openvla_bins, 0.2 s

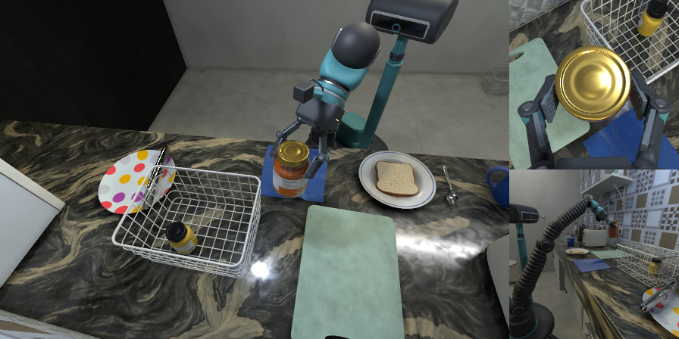R 74 -12 489, -44 87 23, -73 -50 47, 71. Camera 636, -10 -60 -79

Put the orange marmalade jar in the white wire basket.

92 128 129 123 125 133 164
